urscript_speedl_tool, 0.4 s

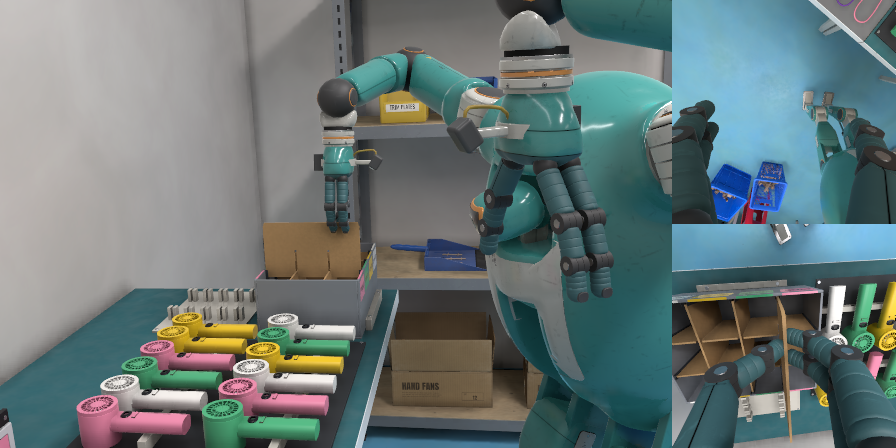R -8 301 1290, -3 100 -9, -17 -9 -98, 0, tips 0 -6 145, 12 7 146, -12 7 146. L 167 181 602, 0 100 0, -34 0 94, 126, tips 0 75 145, 12 -74 147, -12 -74 147. Base. Camera 497, -1 23 97, 100 5 0

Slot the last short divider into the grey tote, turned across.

speedl(in_tool([0.000, -0.005, 0.055, 0.00, 0.00, 0.00]), a=5) # right
rq_move(255) # right
set_thumb([0.000, -0.002, 0.003]) # right
set_index([0.000, 0.000, 0.000]) # right
set_middle([0.000, -0.003, 0.000]) # right
speedl(in_tool([0.000, 0.000, 0.000, 0.00, 0.00, 0.00]), a=5) # left
rq_move(0) # left
set_thumb([0.000, 0.000, 0.000]) # left
set_index([0.000, 0.000, 0.000]) # left
set_middle([0.000, 0.000, 0.000]) # left
set_base([0.000, 0.000, 0.000])
